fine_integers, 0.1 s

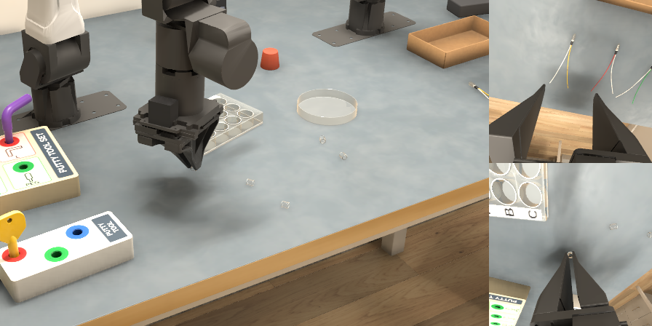R 314 -221 832, 5 -9 -100, 86 51 0, 7. L 398 295 912, -3 -1 -100, 4 100 -1, 75. Camera 1064 -676 1386, -69 49 -54, 57 82 2
31419,-22108,83244,15092,26559,-763,728,39763,29453,91211,-615,-31128,124,7500

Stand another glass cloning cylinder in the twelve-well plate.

31132,-21947,83315,16103,27207,297,567,39761,29442,91207,-621,-31126,124,7500
